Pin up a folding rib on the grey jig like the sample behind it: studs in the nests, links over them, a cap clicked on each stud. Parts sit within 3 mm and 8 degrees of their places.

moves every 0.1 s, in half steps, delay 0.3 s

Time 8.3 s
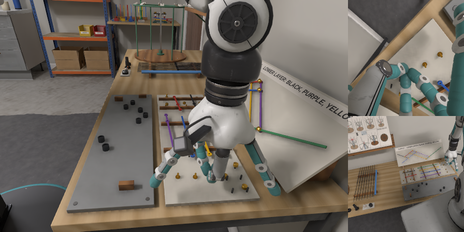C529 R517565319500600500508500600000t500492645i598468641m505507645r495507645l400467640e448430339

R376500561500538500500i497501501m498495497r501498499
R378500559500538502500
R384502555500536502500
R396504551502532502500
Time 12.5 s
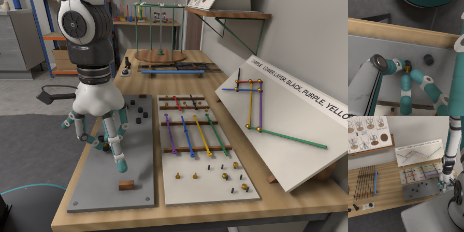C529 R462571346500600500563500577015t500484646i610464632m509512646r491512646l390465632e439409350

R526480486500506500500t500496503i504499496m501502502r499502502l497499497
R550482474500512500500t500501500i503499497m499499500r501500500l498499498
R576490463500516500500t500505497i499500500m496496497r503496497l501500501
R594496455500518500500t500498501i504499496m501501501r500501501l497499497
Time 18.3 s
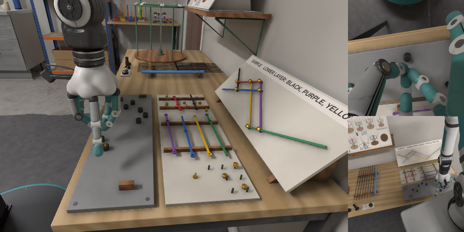C529 R458565355500600500584500555000t500492645i589471645m505507646r496506645l404468642e435403356

R500510500
R500520500
R500520500
R500516498
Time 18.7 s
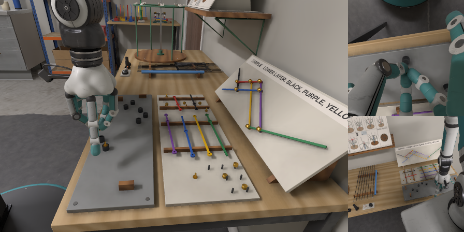C529 R457566355500600500584500555000t500492645i589471645m505507646r496506645l404468642e435403357

R498512498
R498506498
R498504500
Rt500503498m498497498r502497498
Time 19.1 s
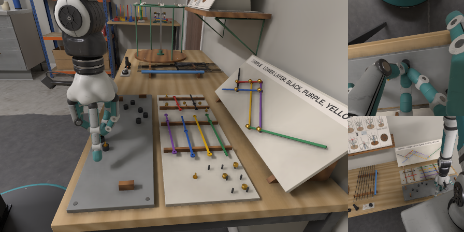C529 R457570355500600500584500555000t500492645i589471645m505507646r496506645l404468642e438407356

Rt500501499m499499499r501499499l499500499
Rt500499500m500501500r500501500l499500500
Rm501501500l499500500
Rt500499500m501501500r499501500
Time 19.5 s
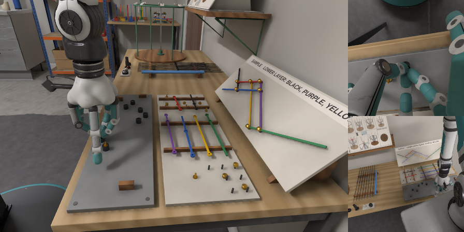C529 R457571355500600500584500555000t500492645i589471645m505507646r495506645l404468642e439408356

Rm501502500r499501500
Rt500497500i503499499m502503500r497504500l497499498
Rt500496500i504499498m504504500r496504500
Rt500496501i513496492m503503501r497504501l494498496
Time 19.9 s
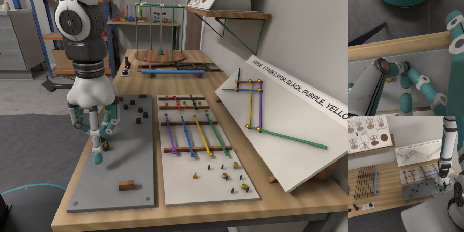C529 R457571355500600500584500555003t500490645i589471645m506508646r495507646l404469643e439408356

Rt500497501i513496492m502503501r498503501l490497492
Ri513496491l492498494
Ri511496491l489497491
Rt500499500i508497493l490497491
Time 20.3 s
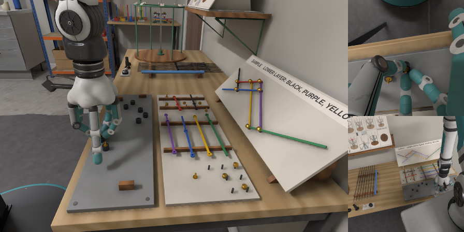C529 R457571355500600500584500555012t500486646i594469643m509511646r492511646l402468641e439408356

Ri506498495l492497493
Rl493498494
Rt500501500m499499500r501499500
R498494500t500502499m499498499r501499499l497499497
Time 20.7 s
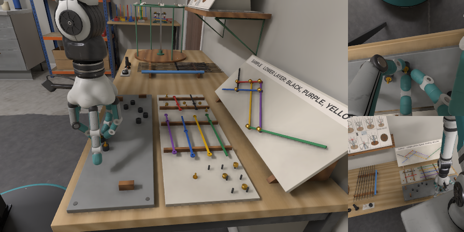C529 R457571355500600500584500555015t500484646i609464632m509513646r491513646l394466635e439408356

R498488498t500508496i497501503m496494496r504494496l501500500
R502482498t500501500i500500499m500499500r501500500l499499499
R508478494t500504498i499500501m497496498r503497498l499500499
R530478484t500509495i497501503m494493496r505493496l501500501
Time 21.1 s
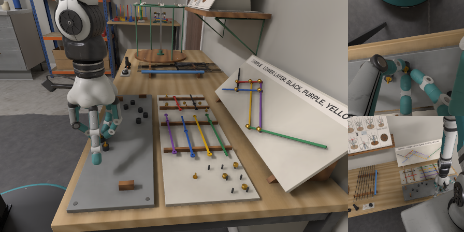C529 R457571355500600500584500555014t500485646i613463629m509512646r491512646l388464630e439408356

R554482470t500498502i502499498m501502502r499502502l498499498
R582490459t500498502m500501501r500501501l499499498
R600496449t500493504m502504502r499504502l497499497
R606498445r499502501
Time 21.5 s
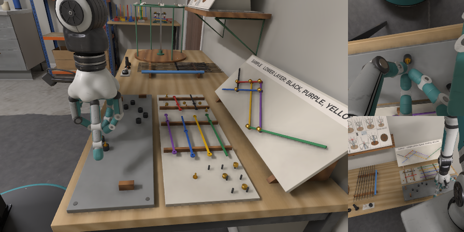C529 R460567353500600500584500555003t500492643i610464632m507507644r493508644l390464632e437405356

R608498445
R608500445
R608504445
R602508449
